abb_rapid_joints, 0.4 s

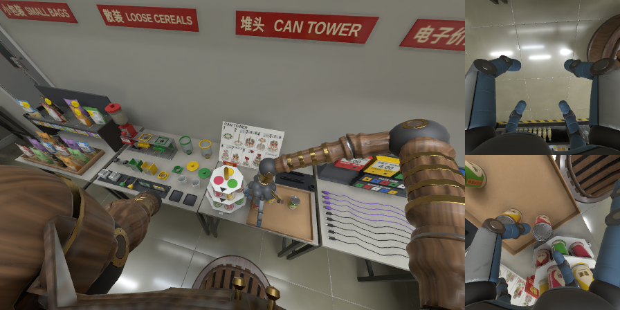R joints 23 90 -126 115 73 -57 1, 509 -35 132, 0 1 -100, -11 99 1, 73, tips 0 -46 178, 146 0 157, 0 46 179, -146 0 158. L joints 33 37 88 94 -37 -94 7, 79 782 27, 0 0 -100, 64 -77 0, 120, tips 0 70 179, 69 0 179, 0 -69 179, -69 0 179. Torso joints 454. Base. Camera 111 21 935, 63 15 -76, 23 -97 0
T_ROB_R: MoveAbsJ [23.0,90.1,-126.2,114.7,72.7,-56.6,0.5], vmax, fine, tool0;
T_ROB_R: g_MoveTo 73.1;
T_ROB_R: Set_thumb [0.0,-46.4,178.5];
T_ROB_R: Set_index [146.0,0.1,157.4];
T_ROB_R: Set_middle [-0.1,46.3,178.7];
T_ROB_R: Set_ring [-145.8,-0.1,157.8];
T_ROB_L: MoveAbsJ [32.8,36.9,88.0,93.6,-37.0,-94.2,6.6], vmax, fine, tool0;
T_ROB_L: g_MoveTo 120.0;
T_ROB_L: Set_thumb [0.0,70.2,179.1];
T_ROB_L: Set_index [69.4,0.0,179.0];
T_ROB_L: Set_middle [0.0,-69.4,179.1];
T_ROB_L: Set_ring [-69.4,0.0,179.0];
Set_torso [453.9];
Set_base [0.0,0.0,0.0];

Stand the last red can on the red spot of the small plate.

T_ROB_R: MoveAbsJ [21.8,88.1,-127.8,112.3,71.6,-56.4,-0.6], vmax, fine, tool0;
T_ROB_R: g_MoveTo 72.9;
T_ROB_R: Set_thumb [0.0,-46.5,178.5];
T_ROB_R: Set_middle [-0.5,46.2,178.6];
T_ROB_R: Set_ring [-145.4,-0.1,158.3];
T_ROB_L: MoveAbsJ [32.9,36.8,88.0,93.5,-36.9,-94.1,6.6], vmax, fine, tool0;
T_ROB_L: g_MoveTo 120.6;
T_ROB_L: Set_thumb [0.0,70.0,179.1];
T_ROB_L: Set_index [69.8,0.0,179.1];
T_ROB_L: Set_middle [0.0,-69.8,179.1];
T_ROB_L: Set_ring [-69.8,0.0,179.1];
Set_base [-0.1,0.0,0.0];
